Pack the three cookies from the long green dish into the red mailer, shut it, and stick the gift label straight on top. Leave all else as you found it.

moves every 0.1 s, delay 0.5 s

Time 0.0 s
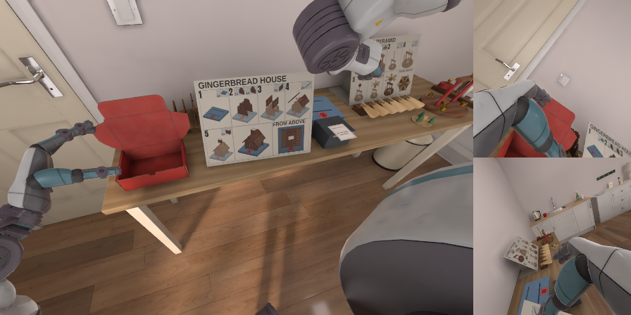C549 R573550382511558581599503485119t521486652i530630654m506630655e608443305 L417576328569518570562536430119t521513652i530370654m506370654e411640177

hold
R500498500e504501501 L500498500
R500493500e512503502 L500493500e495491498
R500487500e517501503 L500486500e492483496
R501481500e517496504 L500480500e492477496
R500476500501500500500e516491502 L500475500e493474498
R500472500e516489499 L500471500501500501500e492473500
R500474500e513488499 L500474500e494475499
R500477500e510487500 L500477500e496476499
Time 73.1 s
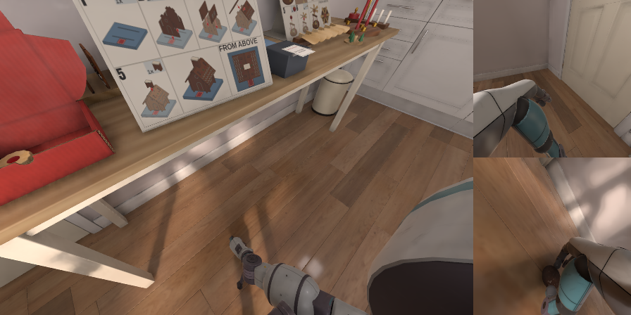C549 R511760320531590531429499571026t524526633i525590635m509555579e595645236 L370640218478584550588495547119t521514652i530370654m506370654e483636127

R506447493e525487497
R506450493e522488496
R505460496
R504472497
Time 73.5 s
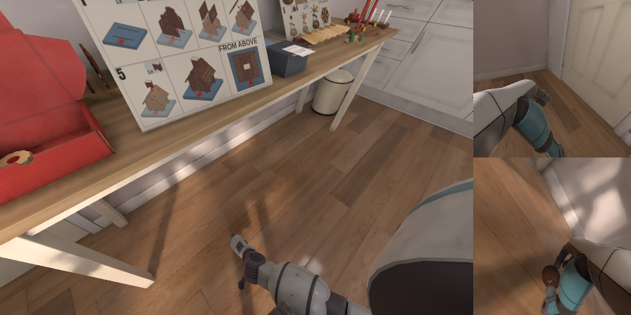C549 R513745319530590531429499571026t524527633i525590635m509556579e604642233 L370640218478584550588495547119t521514652i530370654m506370654e483636127

R502485499500501499500
hold
hold
hold
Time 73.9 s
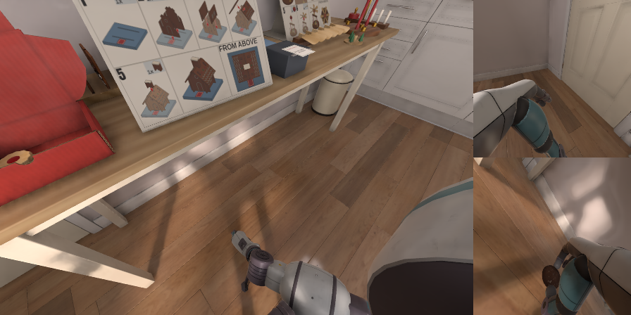C549 R515722316530590531429499571026t524527633i525590635m509556579e616636232 L370640218478584550588495547119t521514652i530370654m506370654e483636127

R500499500 L500499500
R500496500e499497497 L500497500e493494494
R500493501e496494493 L500493500e488487487
R499489501e494491490 L500489500e487482485
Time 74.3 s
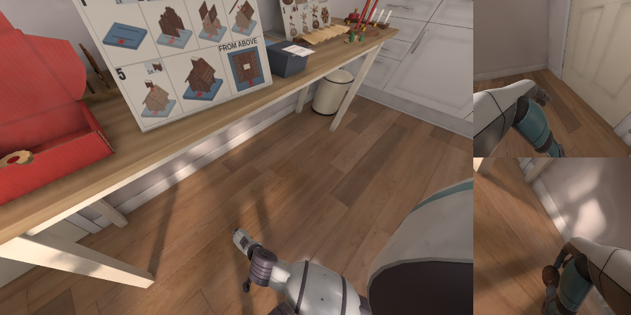C549 R516715315531590531430500571025t524527633i525590635m509556579e618634231 L370640218478584550588495547119t521514652i530370654m506370654e483636127

R500487501e494488489 L500487500e491482490
R499484500e495485490 L500484500e496482496
R499480500e495482490 L500480500e499481500
R500477501e495480490 L500477500e499480501
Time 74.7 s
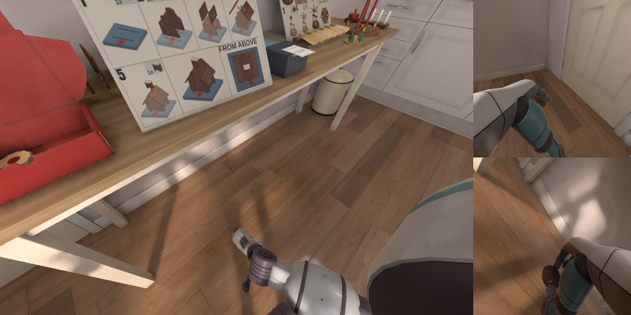C549 R516714315531590531430500571025t524527633i525590635m509556579e618635231 L370639218478584549588495547119t521514652i530370654m506370654e482636126

R500475500e496479491 L500475500e498480502
R500472500e497479491 L500473500e497481502
R500475500e497480493 L500475500e499481502
R500478501e497480494 L500478500e500481501
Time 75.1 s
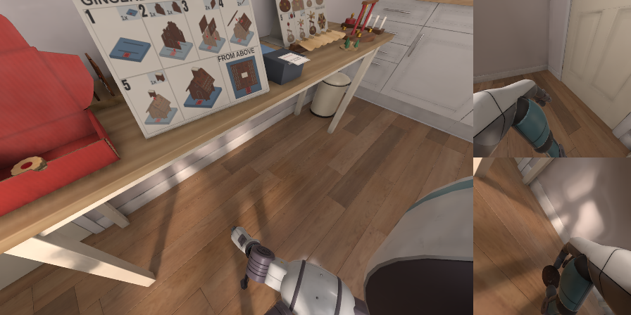C549 R514715317531590531430500571025t524527633i525589635m509556579e614638229 L369640221478584550588495547119t521514652i530370654m506370654e476636124

R499480501e497480495 L500480500e500480501
R499479500e497480495 L500479500e500480501
R500479500e498480495 L500479500e500480501
R500479500e499480495 L500478500e500481501
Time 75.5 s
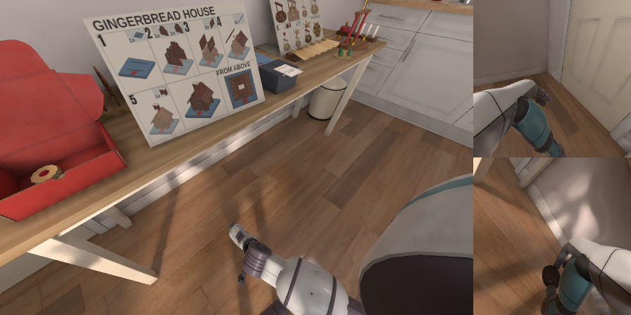C549 R512715321531590531430500571025t524527633i525589635m509556579e610640228 L366640224478584550588495547119t521514652i530370654m506370654e473639128

R500478500e499480495 L500478500e499481501
R500479500e498481495 L500479500e499481501
R499479500e498481496 L500479500e499481501
R499479500e498481496 L500479500e499481501
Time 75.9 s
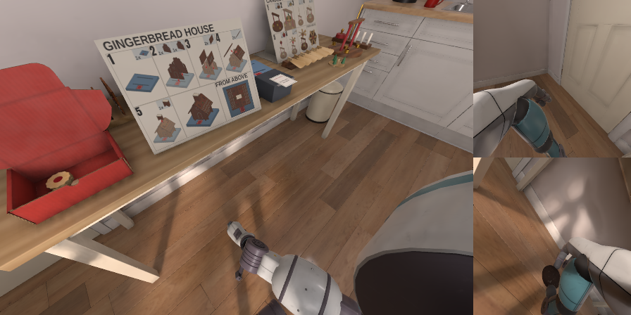C549 R510717323531590531430500571025t524527633i525589635m509556579e607642229 L365642226478584550588495547119t521514652i530370654m506370654e472641131

R500478500e499481496 L499478500e499481501
R500479500e499481496 L499479500e499482501
R500479500e499481496 L500480500e499482501
R500480500e499481496 L500480501e500482501
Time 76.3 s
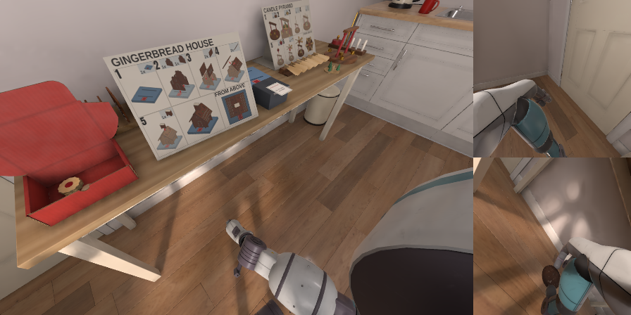C549 R508718326531590531430500571025t524527633i525589635m509556579e604644229 L363643229478584550588495547119t521514652i530370654m506370654e470643134

R500478501e499481497 L500478501e499481501
R500478501e499481497 L500478500e499481501
R500477500e499481496 L500478500e499482501
R500479500e499481496 L500479500e500482501
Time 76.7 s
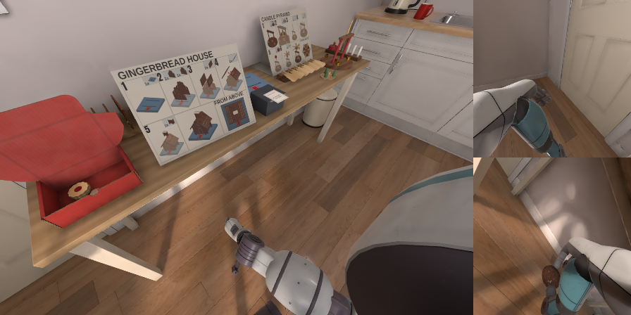C549 R507718328531590531430500571025t524527633i525590635m509556579e602645230 L361643231478584550588495547119t521514652i530370654m506370654e468644136

R499479500e499481497 L500479500e500481501
R499478500e499481497 L500478500e500481501
R499477500e499480496 L500477501e499481502
R499476501501500500500e499480496 L500476501e499481502
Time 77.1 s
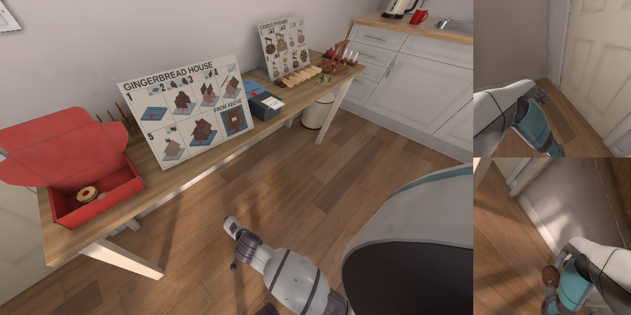C549 R506718330531590531430500571025t524527633i525590635m509556579e600646230 L360643233478584550588495547119t521514652i530370654m506370654e466646139

R500478501e499480497 L500478500e500480501
R500479500500500500500e499480497 L500479500e501480501
R500479500e498480497 L500479500e501480501
R500477501e498480497 L500476500501500500500e500480501
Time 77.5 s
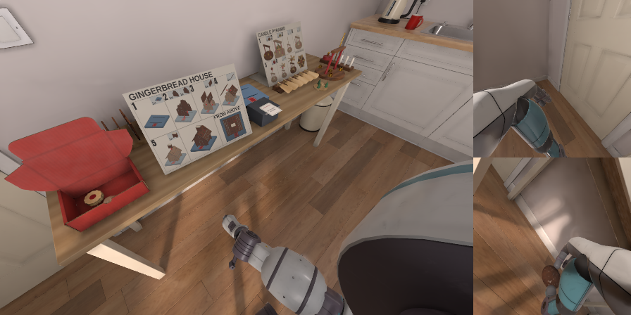C549 R504718332531590531430500571025t524527633i525590635m509556579e598648231 L359643234478584550588495547119t521514652i530370654m506370654e464647141

R500477501e498480497 L500477500e500480501
R500478501e498480497 L500478500e500480502
R500479500500500500500e498480497 L500479500e501480502
R499479500e498479497 L499479500e501480502
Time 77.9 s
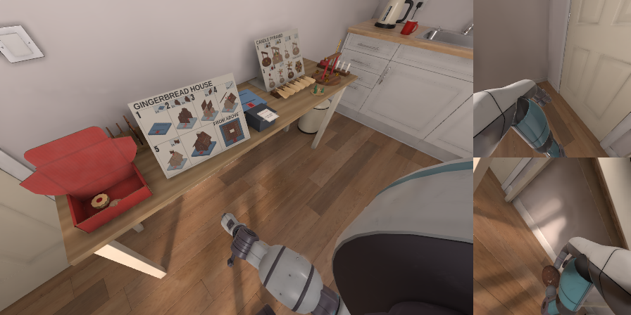C549 R502718334531590532430499571026t525527633i525590636m509556579e595649232 L357643237478584550588495547119t521514652i530370654m506370654e463649144

R499479500e497479496 L499479501e501479502
R500478500e497479496 L500478501e501479502
R500479500t500503500i501494498e498479496 L501479500e502479502
R501481499e498479496 L501481499e503479501
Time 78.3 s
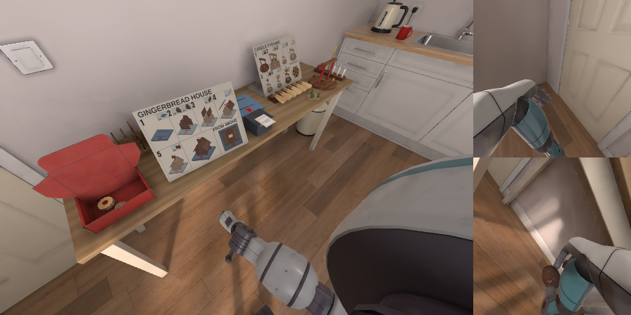C549 R500719337531590532430499571026t525527633i525590636m509556579e593651234 L355644240478584550588495547119t521514652i530370654m506370654e461650147

R501483499e497479496 L500483499e504479501
R501486498e497480495 L500487499e505479500
R501490498e496485495 L501490499499500500500e504484500
R501494498e497491495 L501495499e502490500
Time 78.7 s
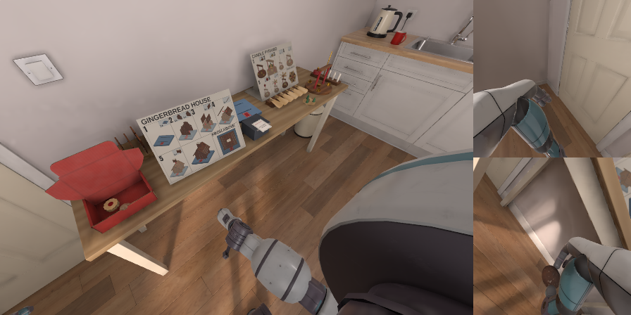C549 R497721341530590532430499571026t525527633i525590636m509556579e588653236 L352646244478584551588495547119t521514652i530370654m506370654e459653152

R502498498499500499500e498496496 L501498499e500496500
R501499499e498499497 L500499499
R501500499 L500499500500500500500
hold
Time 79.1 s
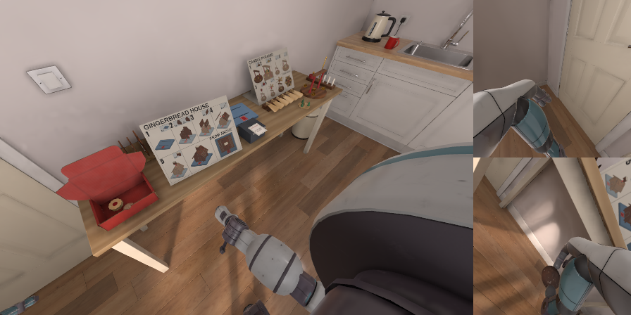C549 R494725346530590532430499571026t524526634i525589635m509556579e584654240 L348650249478584550588495547119t521514652i530370654m506370654e457654158

R499498501
hold
R499494501500499501500
R499483500500498501500e518497514
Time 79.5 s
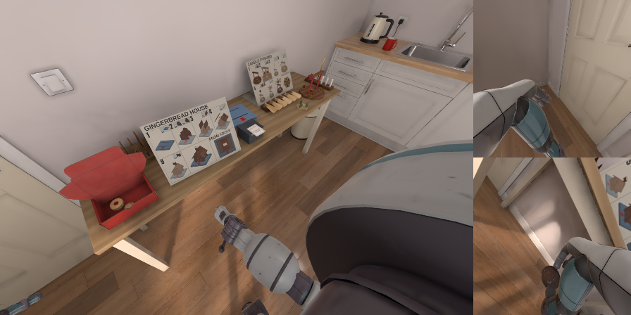C549 R493728347531590531430500571026t524526634i525589635m509556579e581655240 L347653250478584549588495547119t521514652i530370654m506370654e456654159

R499470499501496502500e529494522
R496456499501493503500e531492521
R492448498501491504500e527492519 L500499500
R487443498501489504500
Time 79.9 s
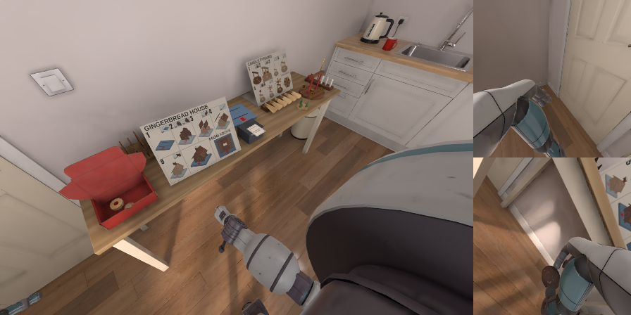C549 R493727347531590531430500571026t524526634i525589635m509556579e581655240 L347652250478584549588495547119t521514652i530370654m506370654e456654159

R482444499501488505500
R476445500501487505500
R471448500500486505500
R466451501500486505500
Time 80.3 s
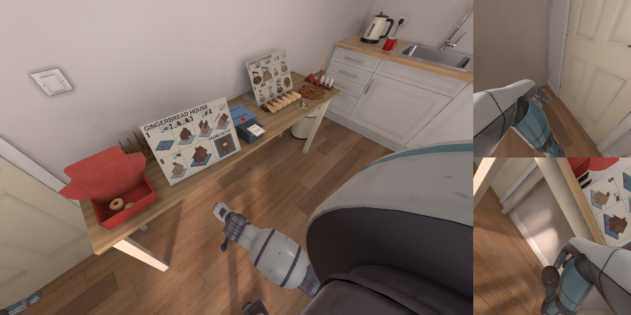C549 R492713346526590534424497565026t524526634i525589635m509556579e591653246 L347652250478584549588495547119t521514652i530370654m506370654e456655159

R462455502500486505500
R458459503500487504500
R454462503499488504500
R451466504498488503500
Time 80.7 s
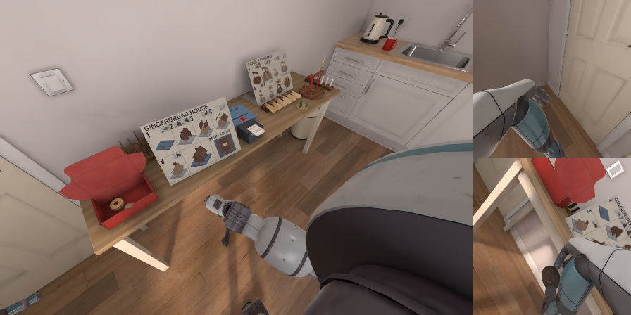C549 R483690346513591540414490551026t524526634i525589635m509556579e599650257 L347652250478584549588495547119t521514652i530370654m506370654e456654159

R448470504498489503500
R446473505498490502500
R445477505498491501500
R443480505498493500500
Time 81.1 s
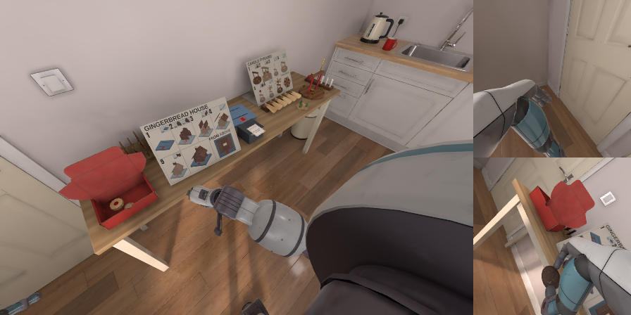C549 R466672346500591542407485533026t524526634i525589635m509556579e595650274 L347652250478584549588495547119t521514652i530370654m506370654e456654159

R442484505497494499500
R441487506497495497500
R441491507498495496500
R440496506498496496500
